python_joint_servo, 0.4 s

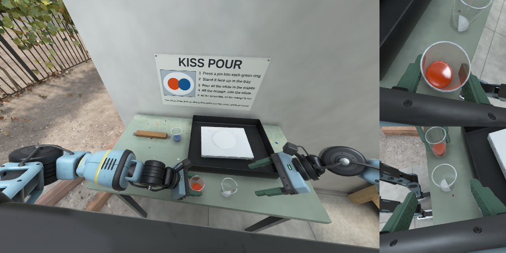R joints 111 74 -117 128 -61 40 121, 336 -195 156, 1 72 -70, 100 0 1, 82. L joints 75 40 -98 123 -137 36 -161, 334 -1 46, 16 -70 -70, -97 -23 1, 53. Torso joints 492. Base. Head 6 44. Camera 129 9 580, 72 7 -69, 10 -99 0
right.servo_j([1.933, 1.300, -2.037, 2.230, -1.069, 0.702, 2.111])
right.gripper.move(0.082)
left.servo_j([1.305, 0.700, -1.718, 2.148, -2.383, 0.627, -2.817])
left.gripper.move(0.053)
torso.move(0.492)
base.move(0.000, 0.000, 0.000)
head.move(0.104, 0.768)

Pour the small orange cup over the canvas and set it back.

right.servo_j([1.932, 1.299, -2.037, 2.229, -1.068, 0.702, 2.110])
left.servo_j([1.438, 0.708, -1.647, 2.253, -2.250, 0.738, -2.765])
left.gripper.move(0.051)
head.move(0.106, 0.769)
